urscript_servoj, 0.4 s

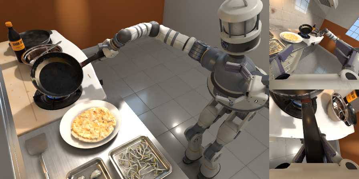R joints 142 65 80 92 58 85 21, 556 -486 105, 54 -49 -69, -10 -85 52, 6. L joints 167 90 83 144 123 28 30, 316 110 270, 50 -86 -7, -78 -48 41, 120. Torso joints 354. Camera 872 426 737, -39 -63 -67, -85 53 0
servoj([2.4697, 1.1269, 1.3978, 1.6066, 1.0204, 1.4843, 0.3653]) # right
rq_move(243) # right
servoj([2.9181, 1.5629, 1.4545, 2.5101, 2.1418, 0.4960, 0.5173]) # left
rq_move(0) # left
set_torso([0.354])

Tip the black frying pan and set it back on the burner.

servoj([2.4251, 1.0876, 1.4594, 1.3799, 1.2333, 1.3819, 0.3941]) # right
rq_move(255) # right
servoj([2.9183, 1.5660, 1.4546, 2.5109, 2.1455, 0.4970, 0.5135]) # left
